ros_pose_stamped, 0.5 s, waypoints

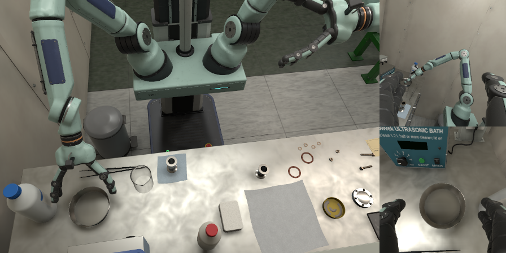R 635 -418 997, 60 -1 -80, -3 -100 0, 152, tips 0 -88 177, 15 89 178, -15 87 178. L 419 186 1413, -6 -100 -7, -91 2 42, 152, tips 0 92 177, 15 -91 178, -15 -91 178. Camera 955 -141 1876, -51 9 -86, 14 99 2
right_pose: {position: {x: 0.6355, y: -0.4182, z: 0.9972}, orientation: {x: 0.948, y: -0.012, z: 0.317, w: 0.004}}
right_gripper: {position: 0.1523}
right_thumb: {thumb_x: 0.0000, thumb_y: -0.0883, thumb_z: 0.1766}
right_index: {index_x: 0.0152, index_y: 0.0887, index_z: 0.1785}
right_middle: {middle_x: -0.0152, middle_y: 0.0868, middle_z: 0.1784}
left_pose: {position: {x: 0.4190, y: 0.1862, z: 1.4134}, orientation: {x: 0.605, y: -0.412, z: 0.350, w: 0.584}}
left_gripper: {position: 0.1523}
left_thumb: {thumb_x: 0.0000, thumb_y: 0.0920, thumb_z: 0.1766}
left_index: {index_x: 0.0152, index_y: -0.0906, index_z: 0.1780}
left_middle: {middle_x: -0.0152, middle_y: -0.0906, middle_z: 0.1780}

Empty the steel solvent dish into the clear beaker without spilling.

right_pose: {position: {x: 0.6585, y: -0.4185, z: 0.9326}, orientation: {x: 0.948, y: -0.013, z: 0.318, w: 0.004}}
right_gripper: {position: 0.1522}
right_thumb: {thumb_x: 0.0000, thumb_y: -0.0882, thumb_z: 0.1767}
right_index: {index_x: 0.0152, index_y: 0.0875, index_z: 0.1784}
right_middle: {middle_x: -0.0152, middle_y: 0.0867, middle_z: 0.1785}
left_pose: {position: {x: 0.4192, y: 0.1863, z: 1.4132}, orientation: {x: 0.605, y: -0.412, z: 0.350, w: 0.584}}
